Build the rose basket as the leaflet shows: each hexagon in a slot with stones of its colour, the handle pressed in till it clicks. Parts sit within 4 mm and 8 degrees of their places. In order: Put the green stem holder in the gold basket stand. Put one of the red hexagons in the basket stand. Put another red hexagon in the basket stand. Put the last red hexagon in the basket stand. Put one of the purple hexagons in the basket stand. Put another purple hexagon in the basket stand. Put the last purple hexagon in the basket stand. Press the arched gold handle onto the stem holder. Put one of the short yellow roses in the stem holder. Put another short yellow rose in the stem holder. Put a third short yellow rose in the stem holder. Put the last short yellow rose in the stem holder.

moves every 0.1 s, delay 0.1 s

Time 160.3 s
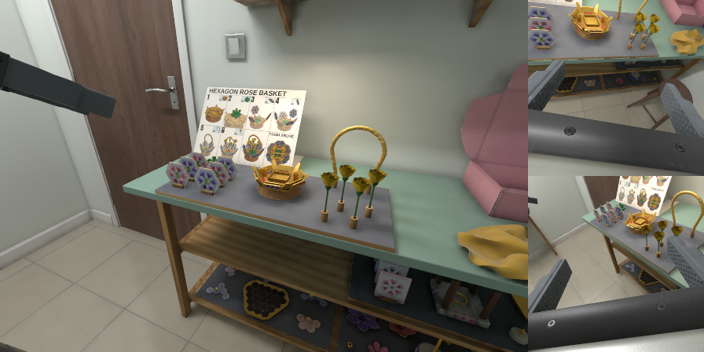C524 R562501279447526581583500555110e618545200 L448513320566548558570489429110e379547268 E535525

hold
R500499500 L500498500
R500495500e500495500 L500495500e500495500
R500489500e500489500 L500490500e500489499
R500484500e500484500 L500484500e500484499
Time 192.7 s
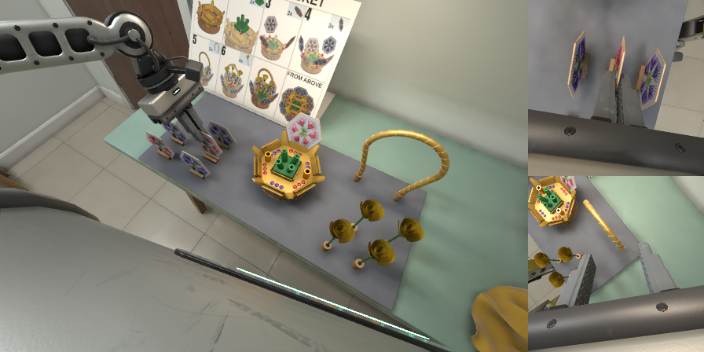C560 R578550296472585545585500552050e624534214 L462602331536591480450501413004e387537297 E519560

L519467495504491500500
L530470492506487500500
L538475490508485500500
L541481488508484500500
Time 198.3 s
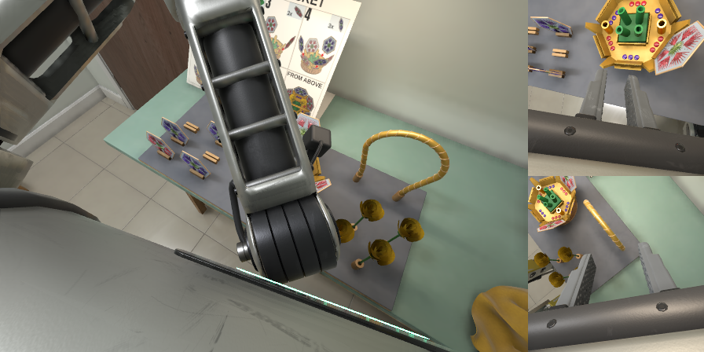C560 R578550296472585545585500552050e624534213 L497590297493578562581541458022e471511319 E519560

L478501516500482494500
L479502515501482495500
L480502515501482495500
L480501515501482495500
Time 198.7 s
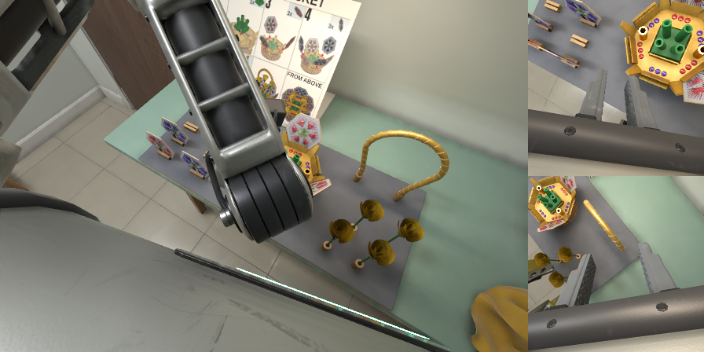C560 R578550296472585545585500552050e624534213 L488591303483579559592533482022e459512323 E519560

L480501515500482494500
L480502514500482494500
L480502514501482495500e472498502
L480502514501482495500e472500500
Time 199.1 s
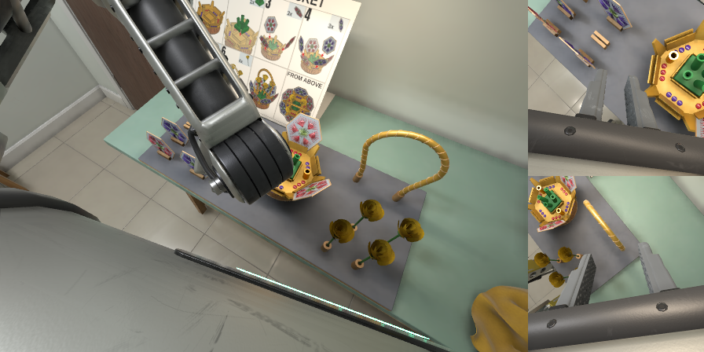C560 R578550296472585545585500552050e624534213 L479591310475581553596525508022e446512325 E519560

L480502513501482495500e465506501
L479503513500482494500
L478503513500482494500
L478503513501482495500
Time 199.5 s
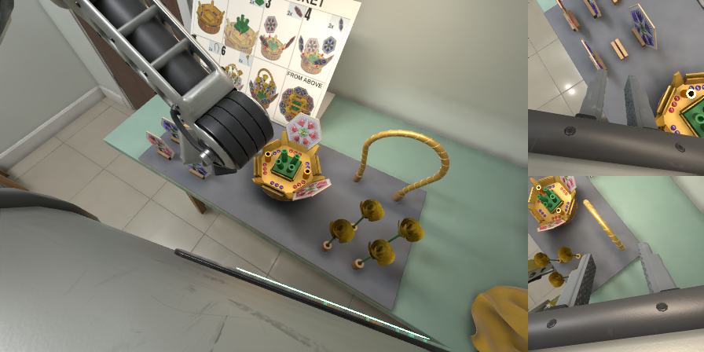C560 R578550296472585545585500552050e624534213 L470592315468583546592517534022e431514324 E519560

L478503512501482495500
L478504512500483494500
L476504512500482494500
L475505512501482495500
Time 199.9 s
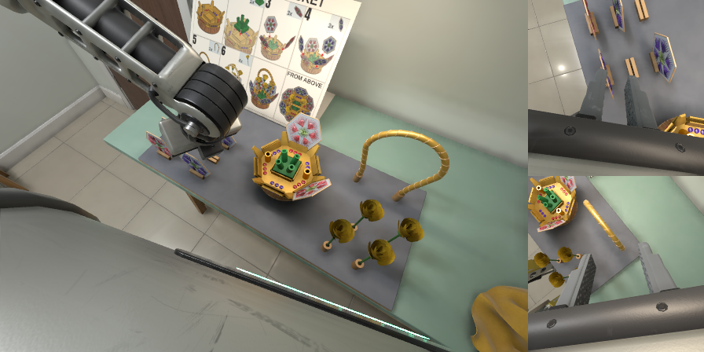C560 R578550296472585545585500552050e624534214 L460594321464586537581509558022e416516319 E519560

L474505512501482495500
L473506512500483495500
L473507513500484495500e466514480
L475508512501486495500e470516480
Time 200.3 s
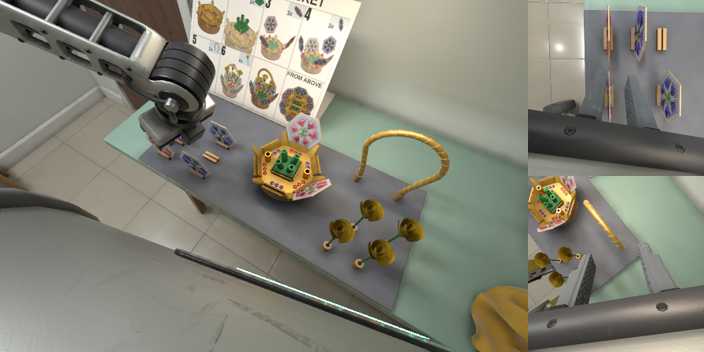C560 R578550296472585545585500552050e624534214 L448596326462588528563503577022e401520312 E519560

L480508509501489497500
L486507506500492498500
L493505503
hold
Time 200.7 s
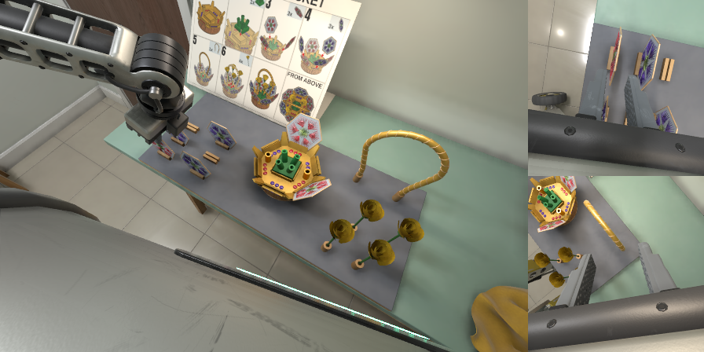C560 R578550296472585545585500552050e624534213 L440600329462590522551500586022e395523307 E519560

hold
hold
hold
L496509502
L492518504
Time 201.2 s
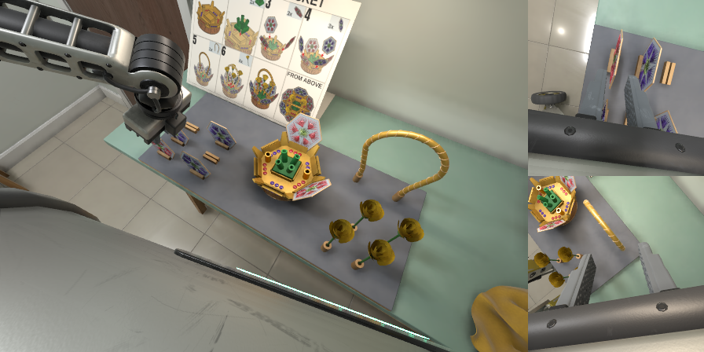C560 R578550296472585545585500552050e624534213 L440600330462590522551500586022e395524307 E519560

Re500500500 L489524505e496514496
L490525506501500500500
L491521505
L494515504
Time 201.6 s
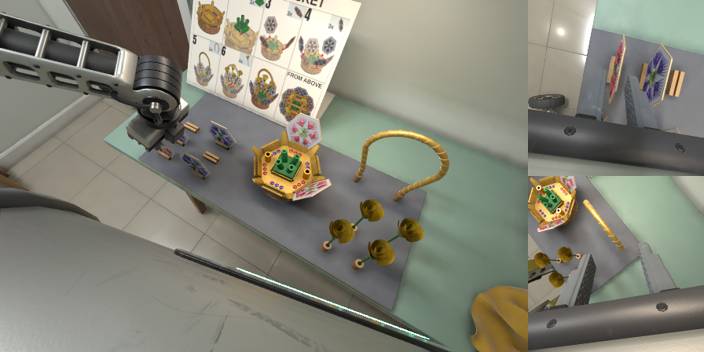C560 R578550296472585545585500552050e624534213 L436611332462590523551500586022e394529306 E519560

L496508502
hold
L500500500
L501500500500500500478
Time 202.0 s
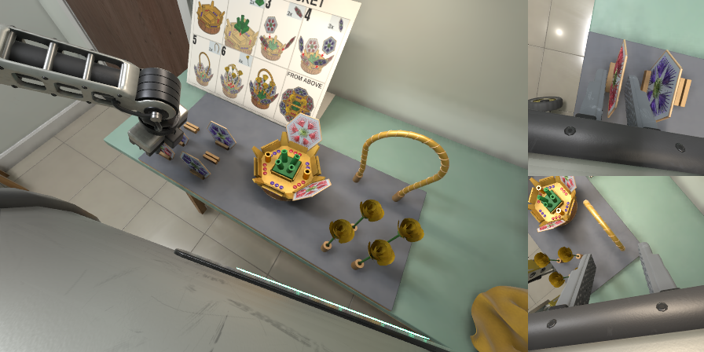C560 R578550296472585545585500552050e624534213 L434613333462590523551500586022e394529306 E519560

hold
L500500500
hold
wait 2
L500491500
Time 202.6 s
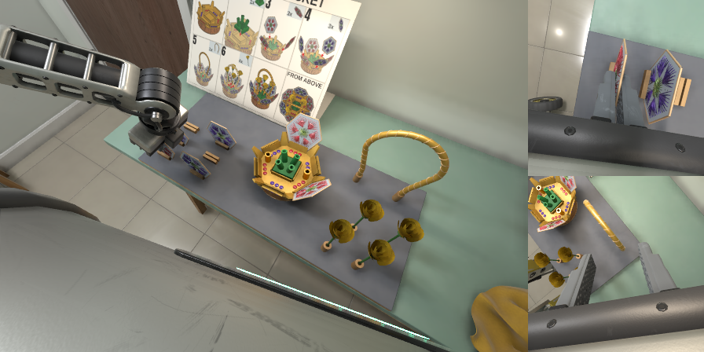C560 R578550296472585545585500552050e624534213 L435613333462590523551500586004e394529306 E519560

L500482500
L500477500499501499500
L501478500498502498500
L503479499497505496500
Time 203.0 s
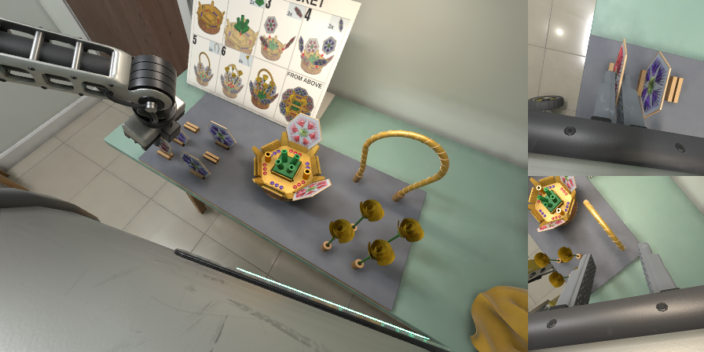C560 R578550296472585545585500552050e624534213 L435606333463590522552500585004e391527303 E519560

L505479499496508494500
L509480498494510492500
L512481497493511490500
L516484496493512489500
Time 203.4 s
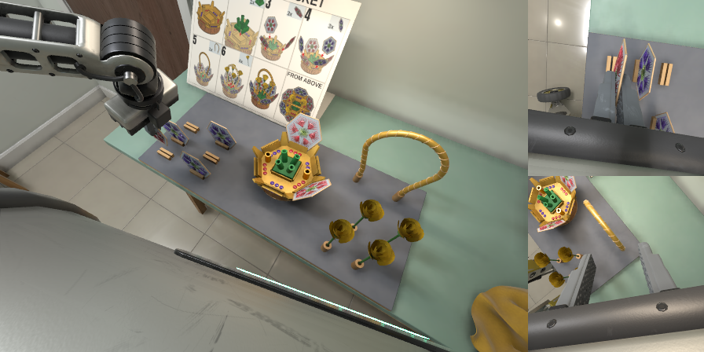C560 R578550296472585545585500552050e624534213 L438597332475595520562500578004e386524297 E519560

L519486495493513489500
L520490494492513489500
L521493494492513489500
L521495494493512489500
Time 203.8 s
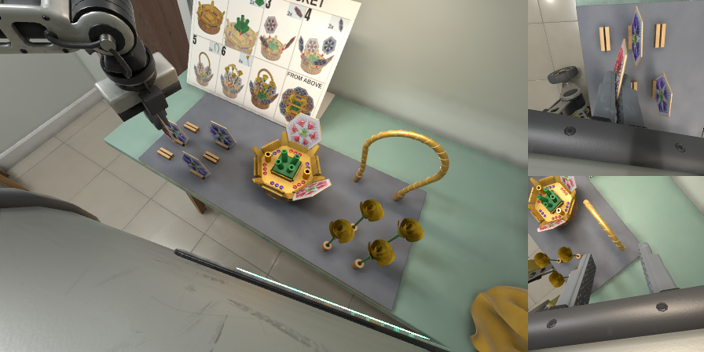C560 R578550296472585545585500552050e624534213 L446592330495599512576497565004e384524295 E519560

L522496494493512489500
L521498493492513489500
L521500493492513489500e505498505
L521501493492513489500e506497507
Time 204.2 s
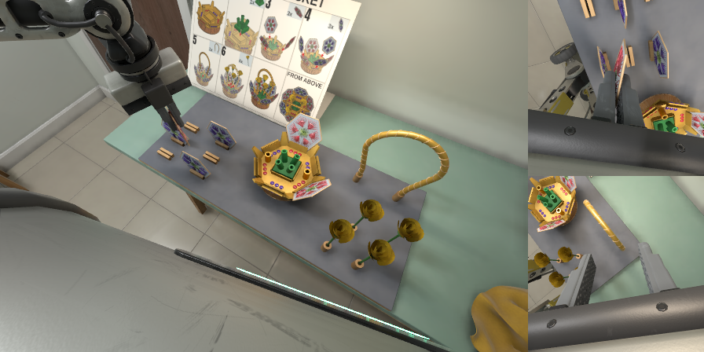C560 R578550296472585545585500552050e624534213 L455590327512599500586490550004e385523296 E519560

L521501493493513489500
L520502493493512489500
L520502493492512489500
L520503493492513489500
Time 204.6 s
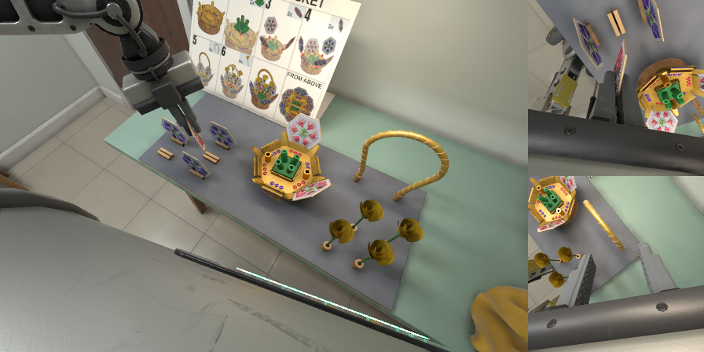C560 R578550296472585545585500552050e624534213 L464591324527595485591480535004e388524299 E519560

L520504493493513489500
L520505493493513489500
L521505493492513489500
L522507492492513489500
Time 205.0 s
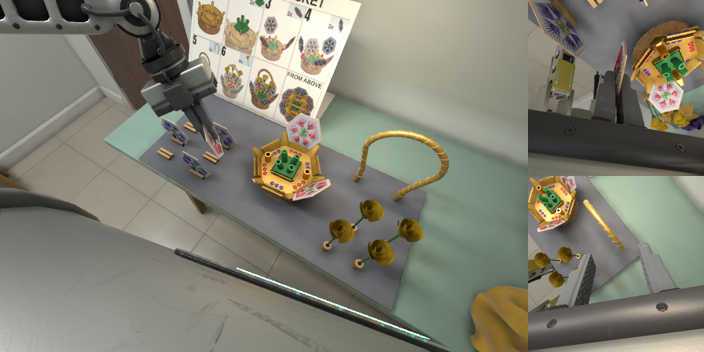C560 R578550296472585545585500552050e624534213 L473593321537587468593468520004e393526305 E519560

L521508492493512489500
L520510494494511490500
L518511495494510491500
L514510496495508493500
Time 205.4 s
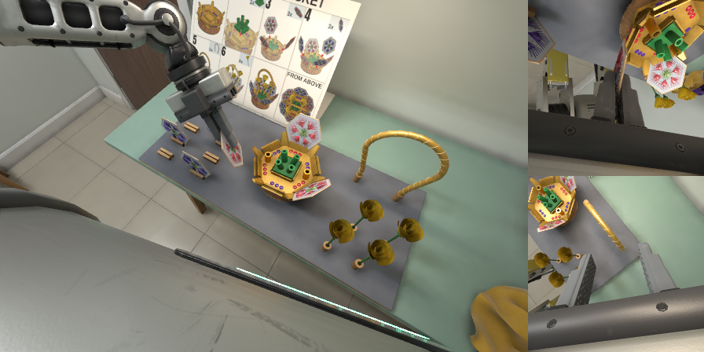C560 R578550296472585545585500552050e624534213 L482597318543577452589455507004e401532311 E519560

L509508497497505495500
L504505498
hold
L500500500
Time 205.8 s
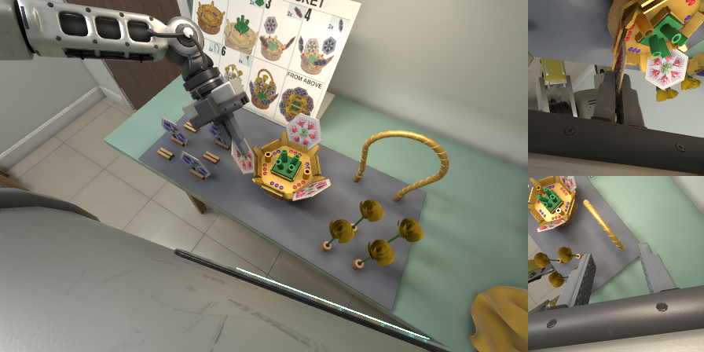C560 R578550296472585545585500552050e624534213 L486599317544572447586450504004e403534313 E519560

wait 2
L501502500
L502504500500501500500
L502505500e506500504
L502505500
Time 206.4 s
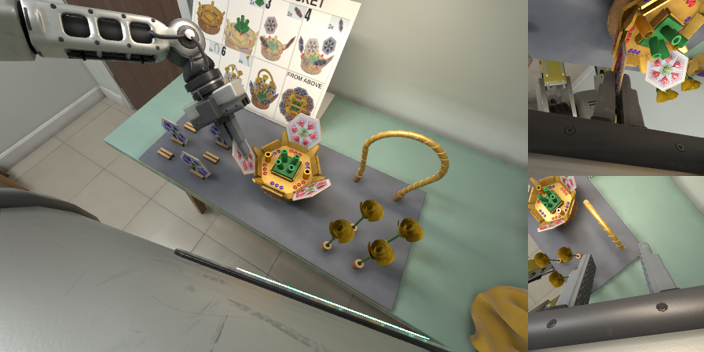C560 R578550296472585545585500552050e624534213 L486601317544572446586450503004e404534313 E519560

L503505501
L502505500
L502505500
L502505500
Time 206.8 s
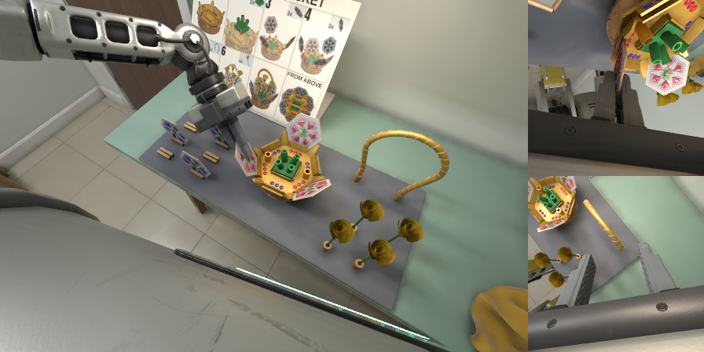C560 R578550296472585545585500552050e624534213 L487602317544572446586450503004e405535314 E519560

L503505500
L503505500
hold
hold
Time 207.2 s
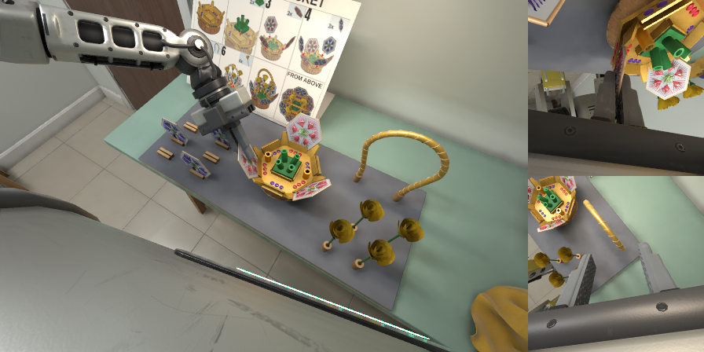C560 R578550296472585545585500552050e624534214 L488604317544572446586450503004e407536315 E519560

L500501500500500500512
hold
hold
hold
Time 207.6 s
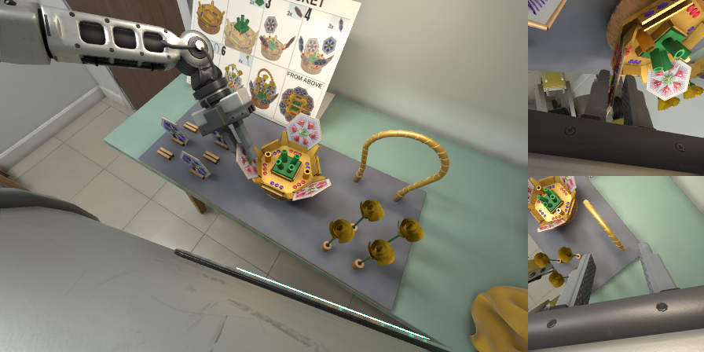C560 R578550296472585545585500552050e624534214 L488605317544572446586450503016e407536315 E519560

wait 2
R490503502500499500472 L495491503
R478506504500498500500 L489481507
R466510506499497499500 L485476509501500500500
R458514507499496499500 L482475509503501500524
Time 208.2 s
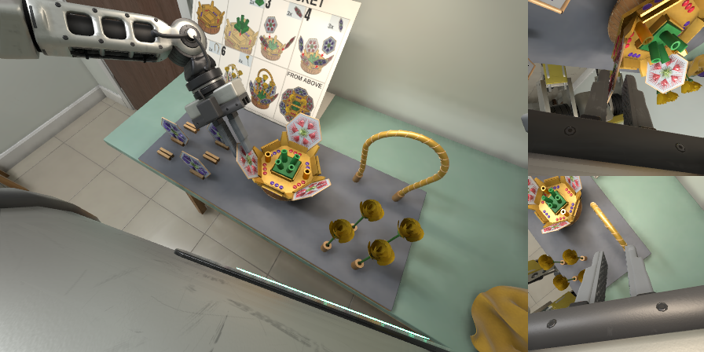C560 R570552298471585544584500555022e624538221 L484598319544572447586450503016e403533313 E519560

R453517508499495499500 L476477511508502500500
R450518509499495499500 L471480512513504501500
R449518509499494499500 L470483511516505501500
R449519508499494499500 L471485512518506500500
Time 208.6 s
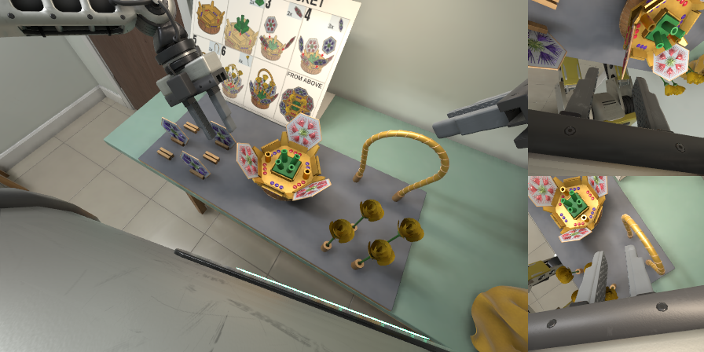C560 R549560301469586540579500561022e617546241 L473589324541581458587451490040e394527306 E519560

R449519508499493499500 L472486512518506500500
R449519508499493498500 L473487511518505500500
R450519508499493498500 L475488511518505500500
R450519508499493499500 L475487511518506500500
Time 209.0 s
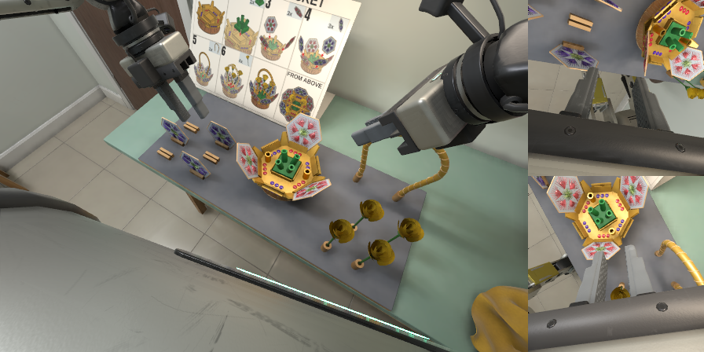C560 R527569305468588535572499569022e604551260 L461583329538590479585457470040e385525295 E519560

R450520509498493499500 L476487511518506501500
R449520509498493499500 L476488511518505501500
R450520508499493499500 L476488510518505500500
R450520508499493499500 L476487511518506500500
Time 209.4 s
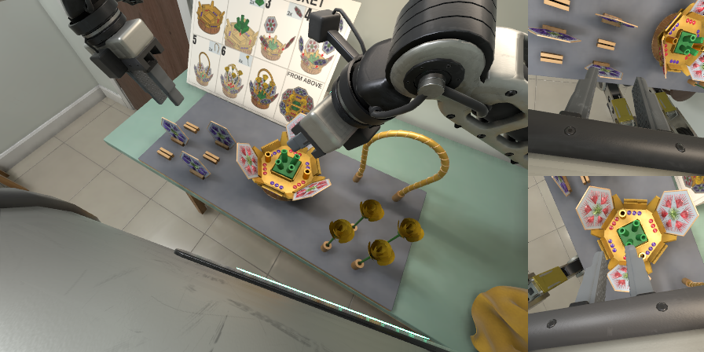C560 R505578308466590529565499576022e587555273 L450578334537593501582468452040e378526284 E519560

R450520508499493499500 L475486511518506500500
R450520509499493499500 L475486511518505500500
R451521509499494499500 L474485511518505500500
R452521509499494500500 L472484512517505500500e493508470
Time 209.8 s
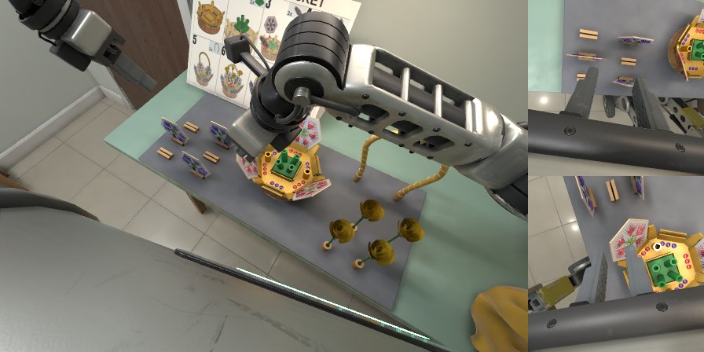C560 R483586312466591524557499582022e568557281 L439571338538590523577483439040e373527270 E519560

R456520508499495500500 L472485512516505500500e495511472
R462518508499496500500 L474486510514505500500
R472515507 L478489508511503500500
R482512505500499500500 L483493506507502500500
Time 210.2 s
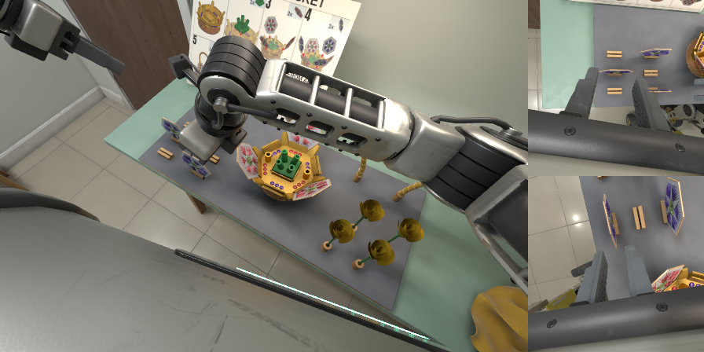C560 R466594315465591521552500586022e553558283 L428566343540583539573497432040e371531260 E519560

R492506503 L491496504504501500500
R498502501
hold
hold
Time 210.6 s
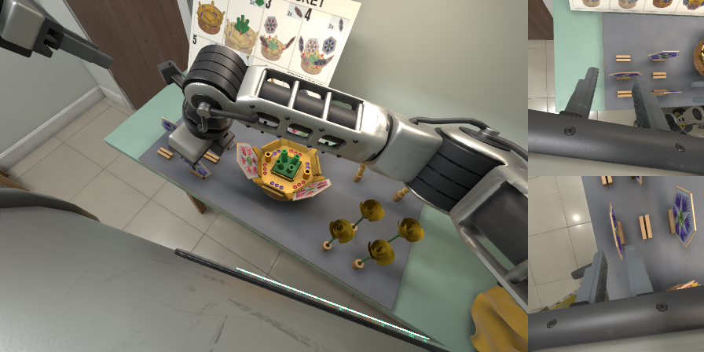C560 R464596315465591521551500586022e551558283 L425565344540582542572500431040e371531258 E519560

R497509502
R493519505
R491524506
R491525505
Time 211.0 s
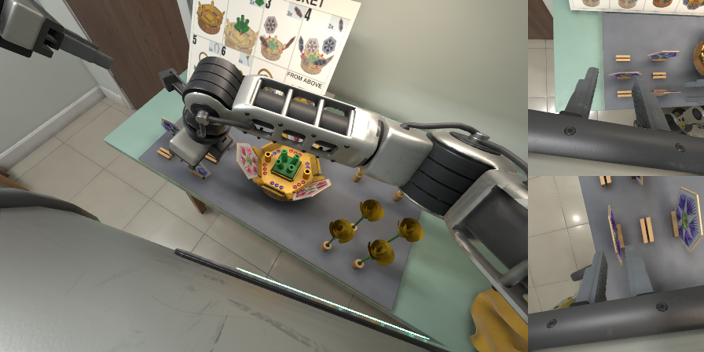C560 R461603317465591521551500586022e548560282 L426565344540582542572500431040e371531258 E519560

R492521505500500501500
R494515504
R497508502
hold
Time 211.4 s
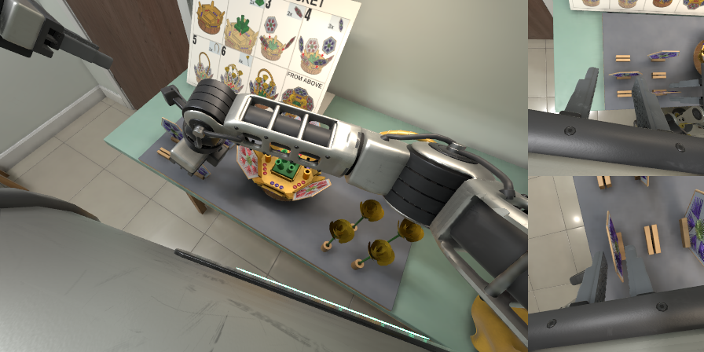C560 R459610319465591521551500586022e545563281 L426565344540582542572500431040e371531258 E519560

hold
R500500500500500500478
hold
hold
hold
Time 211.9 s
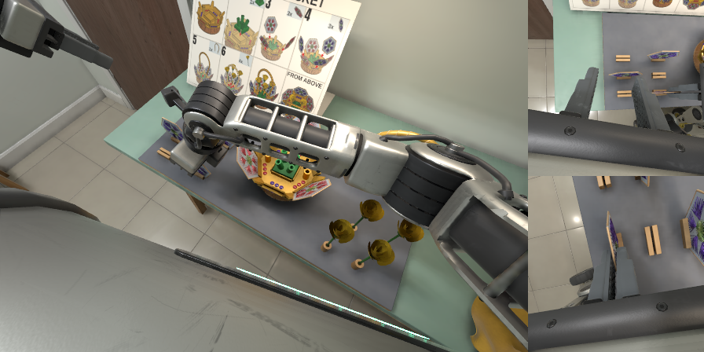C560 R459610319465591521551500586004e545563281 L426565344540582542572500431040e371531258 E519560

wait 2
R500491500
R500482500
R500478500
R500476499501500499500
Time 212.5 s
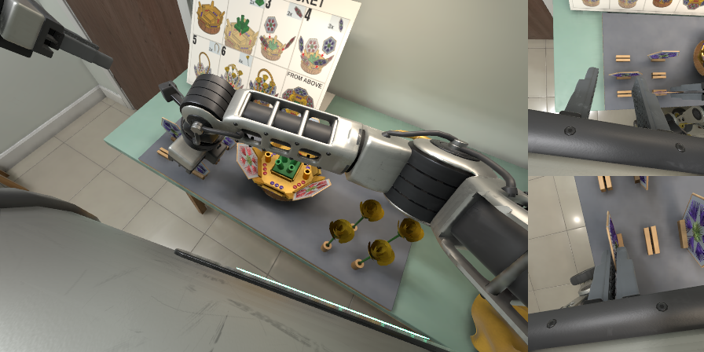C560 R459605319465591521551500586004e546560282 L426565344540582542572500431040e371531258 E519560

R504470497503499498500
R508465493505499497500
R517465486508499496500
R525468479510499494500e520490504
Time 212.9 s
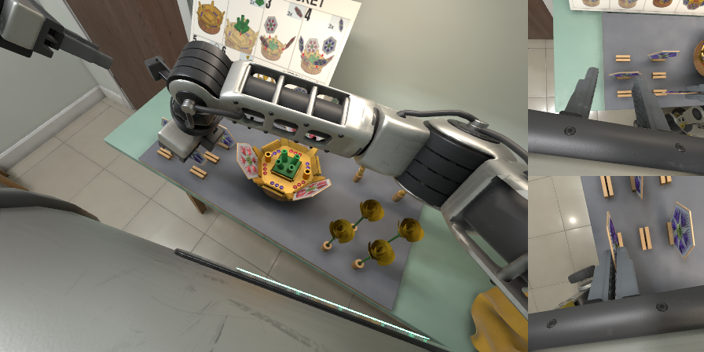C560 R461591316467591526550494586004e550554285 L426565344540582542572500431040e371531258 E519560

R532476474510499493500
R536484471511499493500
R539493470512499493500
R540501470511499493500
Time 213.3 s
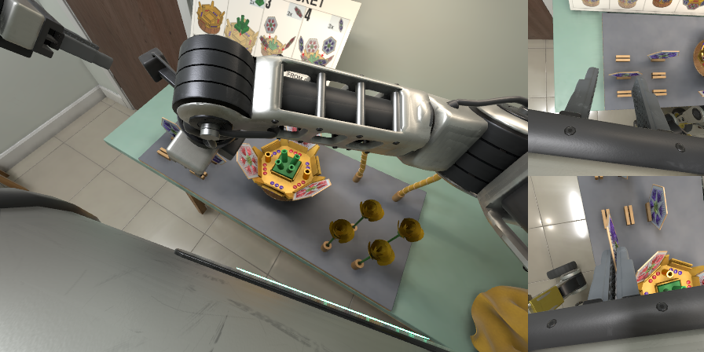C560 R476582305475588541547474584004e561551285 L426565344540582542572500431040e371531258 E519560

R541510474511499493500
R539518478510499493500e528492496
R533525486508499494500e525491496
R526528495506499496500
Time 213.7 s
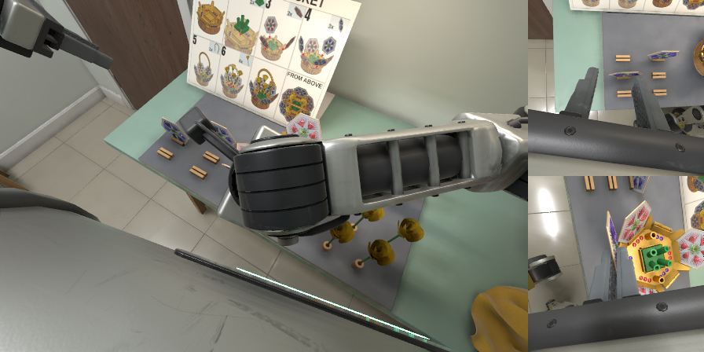C560 R492586294482582554543457579004e573549283 L426565344540582542572500431040e371531258 E519560

R516525501505500497500
R509518503503500498500
R504510503
hold
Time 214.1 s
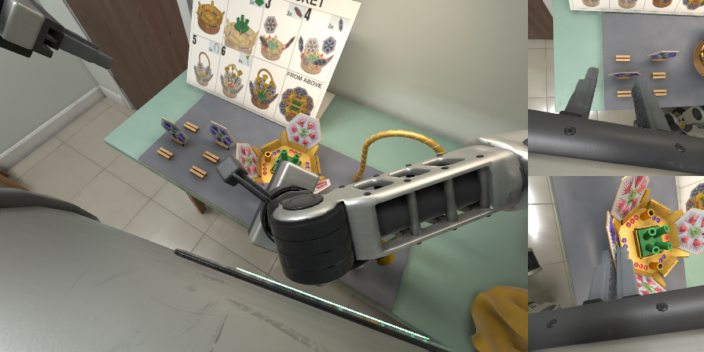C560 R499596295485579559540450577004e577551281 L426565344540582542572500431040e371531258 E519560

hold
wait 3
R499500500
hold
hold
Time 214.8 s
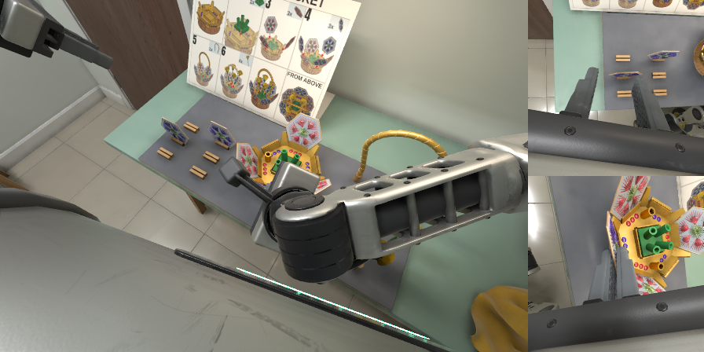C560 R499596295485579559540450577004e577551281 L426565344540582542572500431040e371531258 E519560

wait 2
R501502501
R502504502
R502505502
R501505502
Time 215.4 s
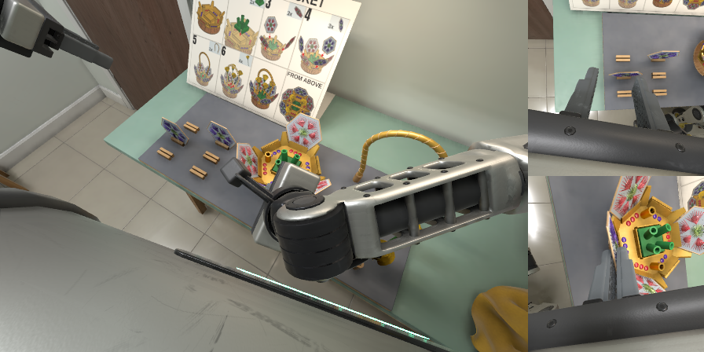C560 R499598296485579559540450577004e578551280 L426565344540582542572500431040e371531258 E519560

R501505502
R501505502
R501505502
R501505502
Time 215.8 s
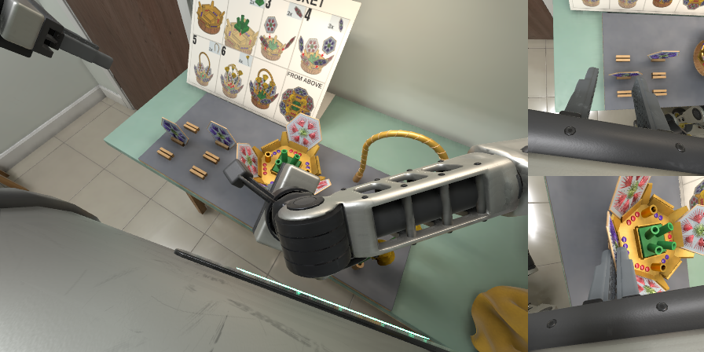C560 R500600297485579559541450577004e578552280 L426565344540582542572500431040e371531258 E519560

R502505502
R501504501
hold
R500500500
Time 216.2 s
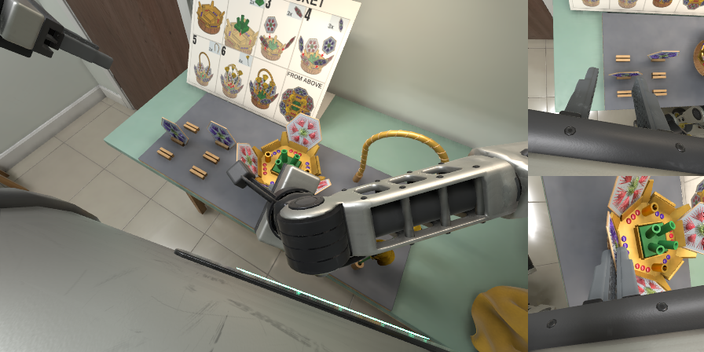C560 R500601297485579559540450577004e579552280 L426565344540582542572500431040e371531258 E519560

hold
hold
R500500500500500500512
hold
hold
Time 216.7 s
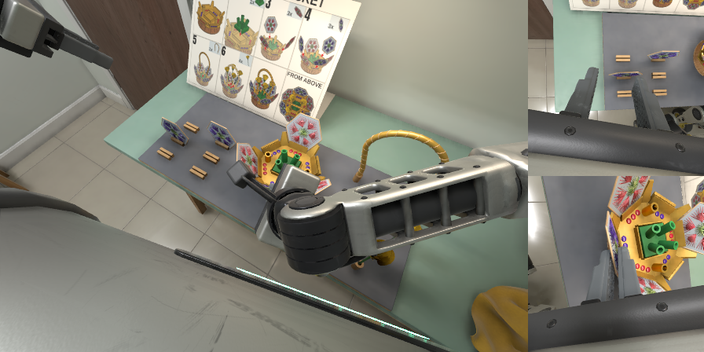C560 R500601297485579559541450577016e579552279 L426565344540582542572500431040e371531258 E519560

hold
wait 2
R499491495
R498481490
R496474487499500501500
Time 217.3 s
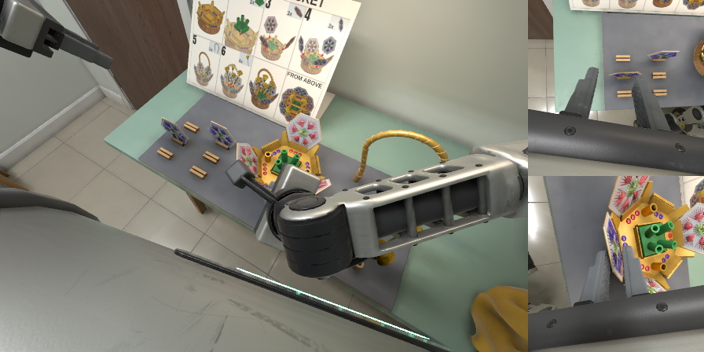C560 R500597295485579559540450577016e578551280 L426565344540582542572500431040e371531258 E519560

R491471487498500502506e488486510
R476473490496500504500e475487513
R460478496495500506500
R452487507493501508500
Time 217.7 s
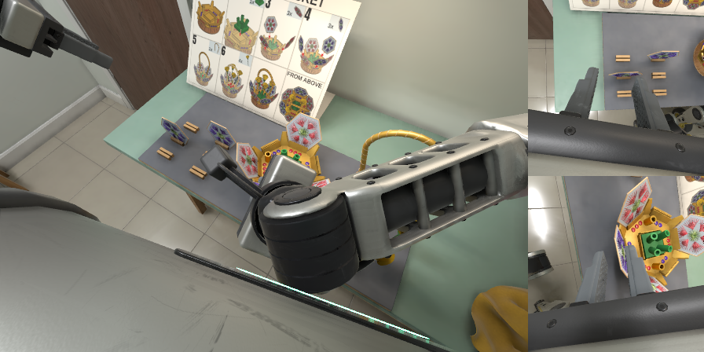C560 R490586291480581555543457579022e569547285 L426565344540582542573500431040e371531258 E519560

R453495518492501509500
R462501530491500509500
R473506540491500510500
R488511547492500511500
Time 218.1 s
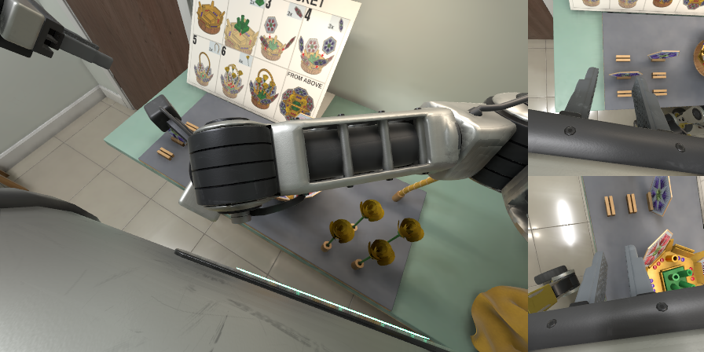C560 R473586302470585544549474583022e561550286 L426565344540582542572500431040e371531258 E519560

R501513549492500510500
R511514549492500510500
R515514548493500509500
R516515543494500508500
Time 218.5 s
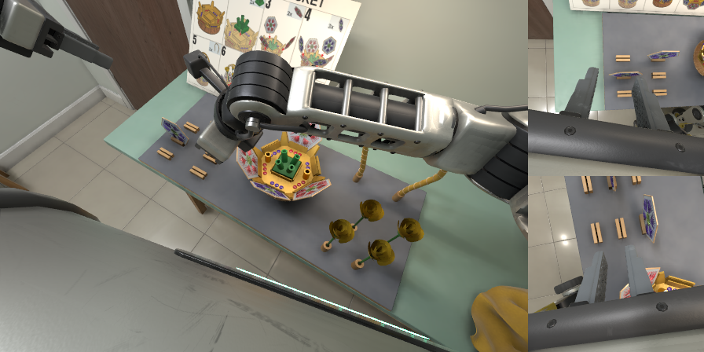C560 R475591323458584533551492586022e567553283 L426565344540582542572500431040e371531258 E519560

R514515536496500506500
R509514526497500504500
R504512516498500503500
R501507508
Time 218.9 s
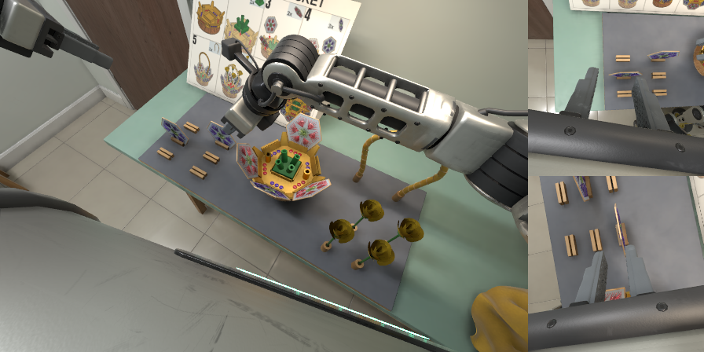C560 R479597335452583529551500586022e567556282 L426565344540582542572500431040e371531258 E519560

hold
hold
hold
R495508503
R490517506
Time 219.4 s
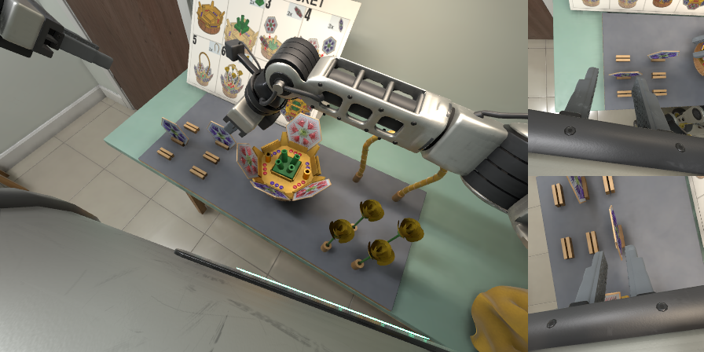C560 R479598336452583529551500586022e566556282 L426565344540582542572500431040e371531258 E519560

R487522507
R487523507
R489519507
R492514505
